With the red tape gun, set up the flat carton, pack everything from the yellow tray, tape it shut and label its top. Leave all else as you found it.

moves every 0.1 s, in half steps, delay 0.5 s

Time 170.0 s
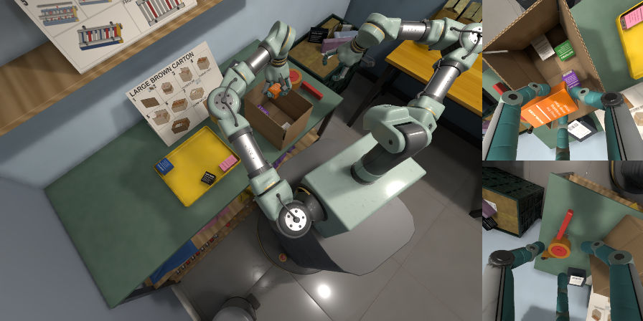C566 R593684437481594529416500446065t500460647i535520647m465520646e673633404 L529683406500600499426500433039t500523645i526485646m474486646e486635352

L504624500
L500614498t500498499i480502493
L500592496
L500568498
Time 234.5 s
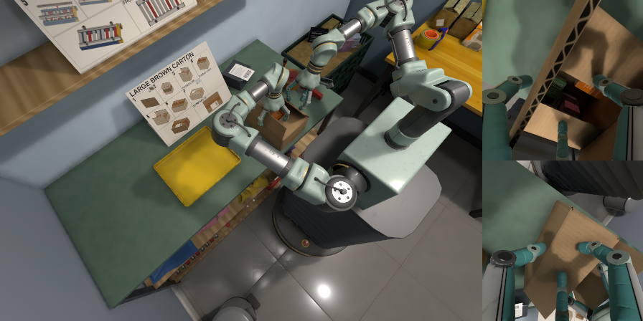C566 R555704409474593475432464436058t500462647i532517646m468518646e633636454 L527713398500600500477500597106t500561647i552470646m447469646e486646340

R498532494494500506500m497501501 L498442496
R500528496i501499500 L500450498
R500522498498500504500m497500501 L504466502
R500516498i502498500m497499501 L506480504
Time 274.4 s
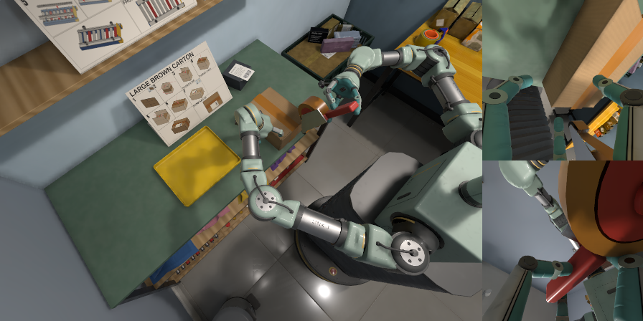C566 R570654364444507417575548454080t500508627i539537644m428541646e672661419 L522705374534588532474476594101t500560647i552470647m455468647e513658285

R548560620560504430500e436418462 L539498326
R548574620560504432500e426434464 L539500328
R546588618560504432500e414450466 L539500328
R546600616560504432500e408466468 L539498326
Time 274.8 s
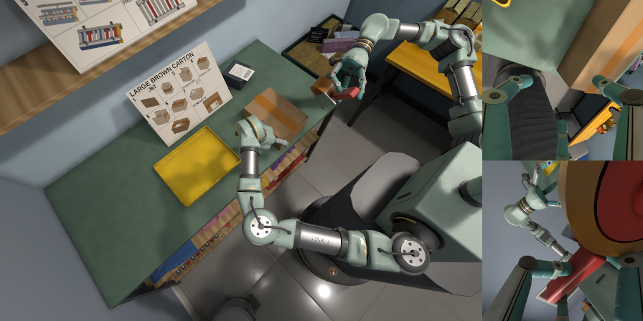C566 R576654380451544425586534463080t500508627i539537644m428541646e675641416 L523700356534588532474476593104t500560647i552470647m448470647e509657266

R546608616560504432500 L541498326
R544606610558502434500e400508478 L539498334
R534580582544502450500 L528498378
R522546548528500470500 L518498428
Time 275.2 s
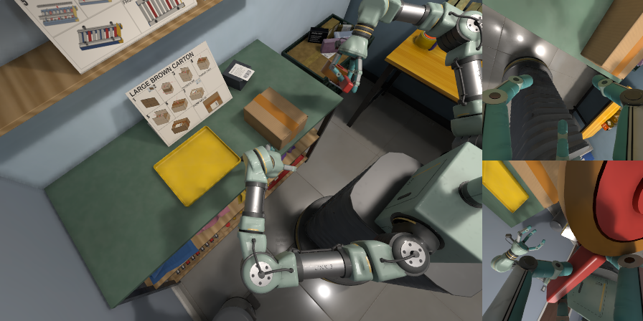C566 R584664399471578445594512467080t500508627i539536644m428542646e668628411 L529700330534588533474476593104t500560647i552470647m448470647e509658240

L510498472
hold
hold
hold
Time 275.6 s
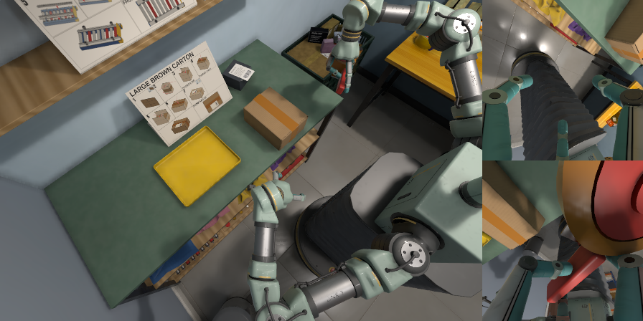C566 R591681418501596471593489465080t500508627i539536644m428542646e656624407 L534700303534588533473476593104t500560647i552470647m448470647e516660215

R502498496504500498500
hold
R502496498 B501501502
R502496500502500498500 B504503508
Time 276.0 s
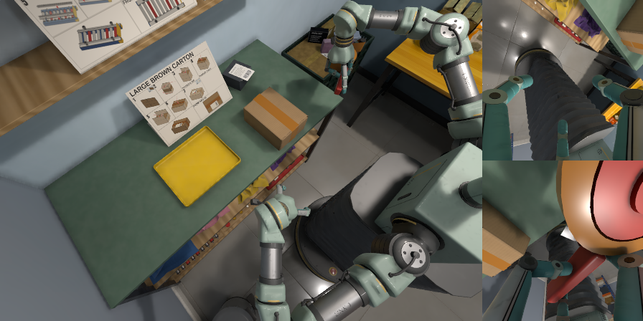C566 R594687425513597482591481463080t500508627i539536645m428542646e651625406 L536700295534588532474476593104t500560647i552470647m448470647e521661206

B510506518
B515510528
B520514537
B525518546
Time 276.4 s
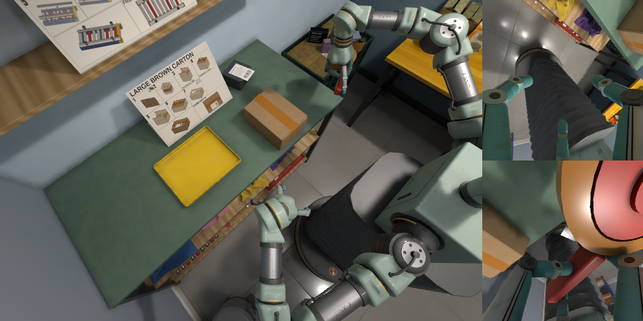C566 R594687424513598482591481463080t500508627i539536645m428542646e651625406 L536700295534588532474476594104t500560647i552470647m448470647e521661206

B530521555
B533524562
B536527569
B538529574
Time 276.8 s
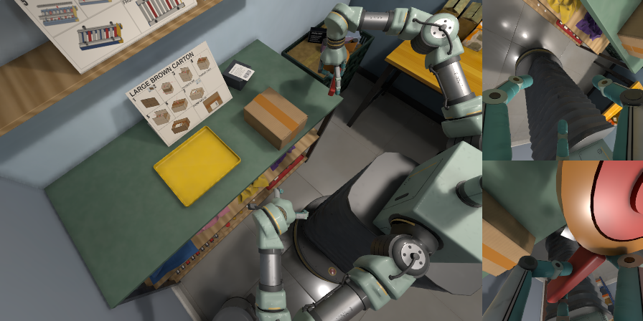C566 R585687423514598483593481467080t500508627i539536645m428542646e641626407 L532700291532589533470476592104t500560647i552470647m448470647e520661202

B541531579
B543533583
B544534586
B545535586
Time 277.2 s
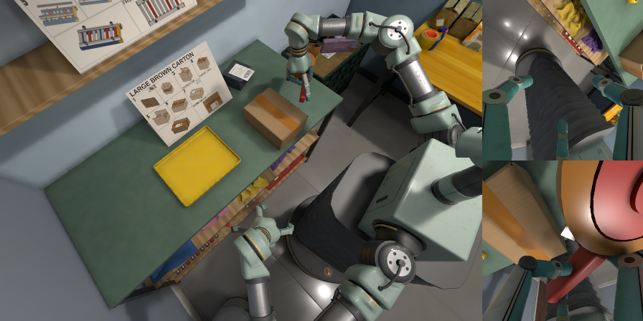C566 R550687415517597485596480481080t500508627i539536645m428542646e609626407 L518700276527588538456477587104t500560647i552470647m448470647e520661187

B545535586
R506492498504500500500 B544534585
B543533584
B542531580
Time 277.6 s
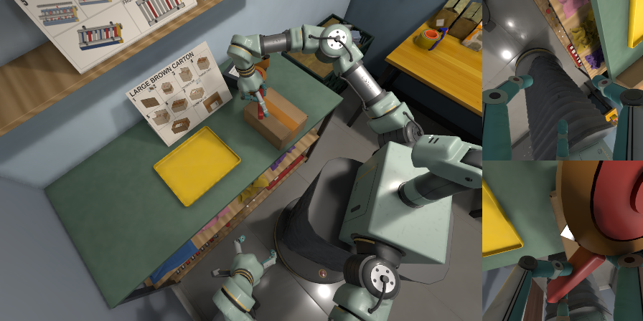C566 R503687394520597489598481503080t500508627i540536645m428542646e562626399 L502700251518588543438477575104t500560647i552470647m448470647e524661164

B539529575
B536527569
B533525563
B530522556
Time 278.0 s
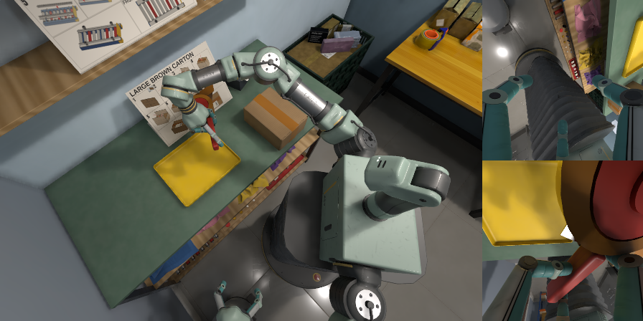C566 R457687358522597495594480527080t500507627i540536645m428542646e513625378 L491700219508588546422477558104t500560647i552470647m448470647e534661140

B525518548
B521514539
R504496506 B516511530
B511508520
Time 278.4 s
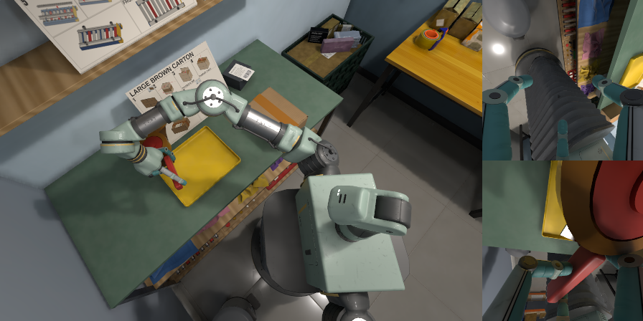C566 R425687318523597500586480547080t500507627i540536645m428542646e476625349 L488700190497588547411477539104t500560647i552470647m448470647e547661122

B505504510
hold
hold
hold
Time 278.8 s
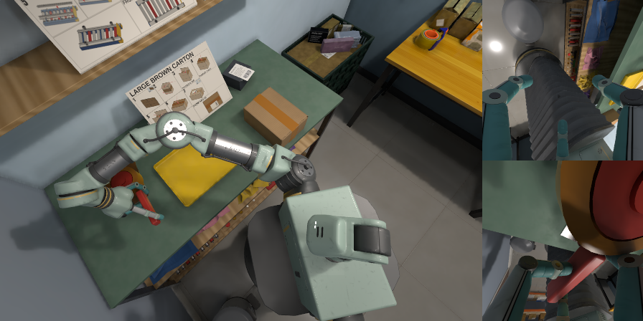C566 R409687288523597504579480558080t500507627i540536645m428542646e455625327 L490701171491588546406477526104t500560647i552470647m448470647e558661112

hold
hold
hold
hold
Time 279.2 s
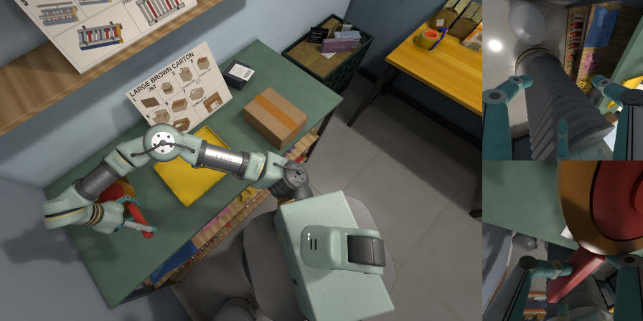C566 R406687280523597504576480561080t500507627i540536645m428542646e450625321 L491700166489588546405476523104t500560647i552470647m448470647e561661110

hold
R502546508
R502598512
R502646516
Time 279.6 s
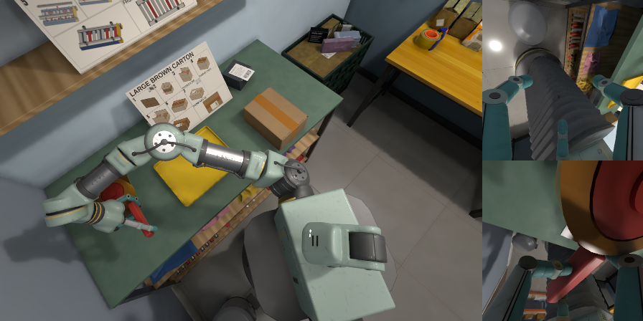C566 R406687280522597504576480561080t500507627i540536645m428542646e450625320 L491700166489588545405477523104t500560647i552470647m448470647e561661110

R500664516500502502500
R500668518
R502660518
R504616514
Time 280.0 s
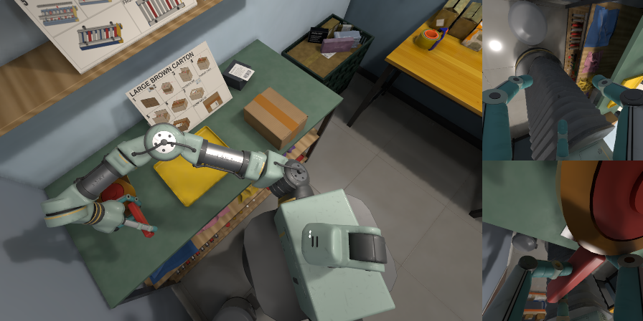C566 R406688280522597504576480561080t500508627i540536645m428542646e450626321 L491700166489588546406476523104t500560647i552470647m448470647e561661110

hold
R502522504
hold
hold
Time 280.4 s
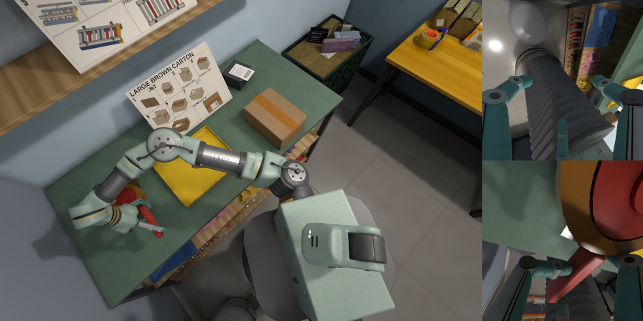C566 R406712283523597504577480561080t500508627i540536645m428542646e446639325 L491700166489588545405477523104t500560647i552470647m448470647e560661110

hold
hold
hold
hold
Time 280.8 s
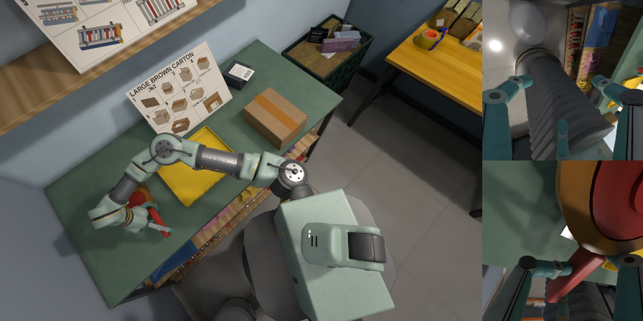C566 R406727284523597503577480561080t500507627i540536645m428542646e444648327 L491700166489588545405477523104t500560647i552470647m448470647e561661110

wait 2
R502512504502502502500
R502530504502506500500
R500544504
R500546502502506500500
R500538500
R502528500
hold
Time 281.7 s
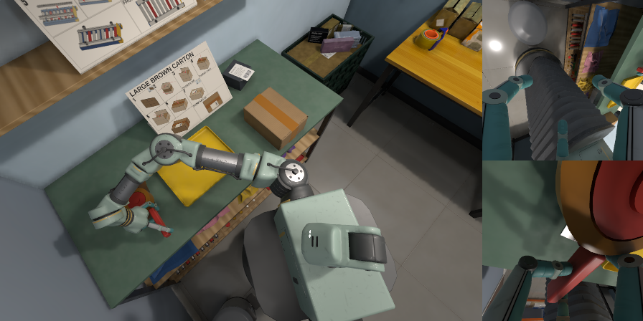C566 R406727284522597503577480561080t500508627i540536645m428542646e444648327 L491700166489588545406477523104t500560647i552470647m448470647e561661110

R502504502
hold
hold
R502496502
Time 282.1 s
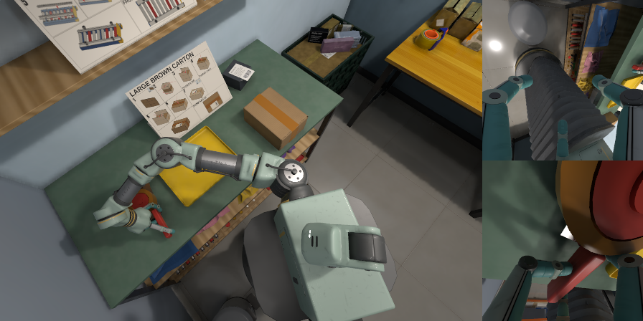C566 R406734284523597503579479558080t500507627i540536645m428542646e443653326 L491700166489588545405477523104t500560647i552470647m448470647e561661110

hold
Rt500507489i501495501m495503498
Rt500485504i513502501m491504496
Rt500482508i519498501m489505494
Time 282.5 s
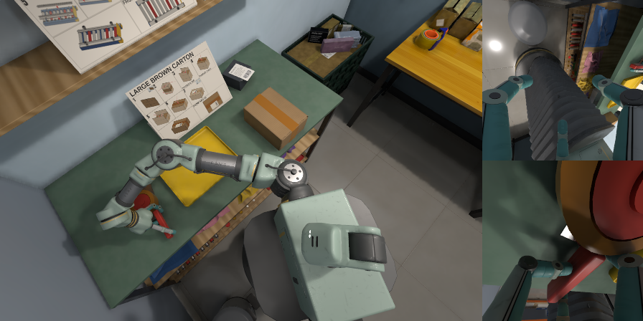C566 R406737284523597503579480558080t500507627i540536645m428542646e443655326 L491700166489588545406476523104t500560647i552470647m448470647e561661110

Rt500479511i522495500m490502494
R502500502500500500500t500476510i517494499m499499499
Rt500486505i504495499m505497502
Rt500494502i494497500m507497504
R502500502t500501500
Rt500502500i494499500
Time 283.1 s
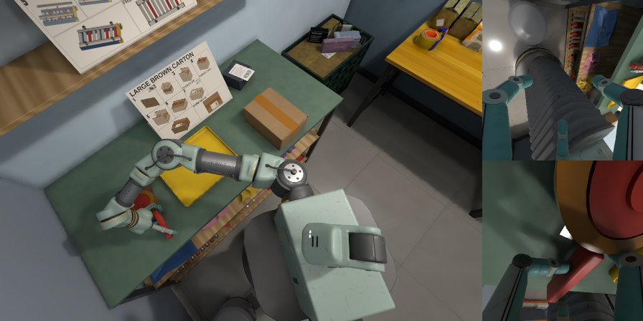C566 R406737284523597503579480558087t500497630i549536646m421546642e443654326 L491700166489588545406476523104t500560647i552470647m448470647e561661110

hold
hold
hold
R502474502t500495507i496500501m513493503
